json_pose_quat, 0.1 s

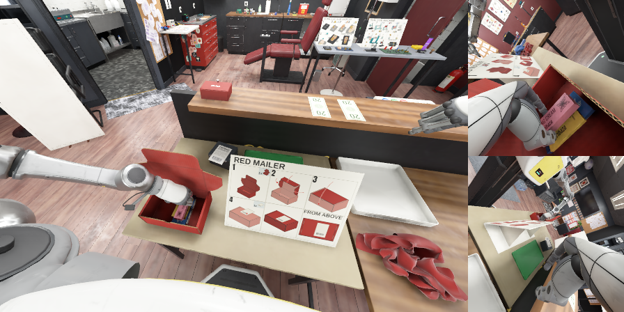R 598 -485 357, 38 17 -91, -28 96 6, 22, tips 14 24 134, 16 78 135, 7 47 81, -11 43 72. L 380 260 53, 27 -3 -96, 7 100 -1, 18, tips 14 -24 134, 17 -68 135, 7 -48 70, -11 -46 62. Base. Head 10 48. Camera 132 13 659, 66 12 -75, 17 -98 0
{"right": {"position": [0.598, -0.485, 0.357], "rotation": [0.205, -0.130, 0.968, 0.058], "gripper": 0.022, "thumb": [0.014, 0.024, 0.134], "index": [0.016, 0.078, 0.135], "middle": [0.007, 0.047, 0.081], "ring": [-0.011, 0.043, 0.072]}, "left": {"position": [0.380, 0.260, 0.053], "rotation": [0.139, 0.032, 0.990, -0.009], "gripper": 0.018, "thumb": [0.014, -0.024, 0.134], "index": [0.017, -0.068, 0.135], "middle": [0.007, -0.048, 0.070], "ring": [-0.011, -0.046, 0.062]}, "base": [0.000, 0.000, 0.000], "head": [0.175, 0.838]}

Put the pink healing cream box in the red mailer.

{"right": {"ring": [-0.011, 0.043, 0.071]}, "left": {"gripper": 0.003, "thumb": [0.014, -0.031, 0.133], "index": [0.017, -0.062, 0.134], "middle": [0.006, -0.048, 0.070]}}
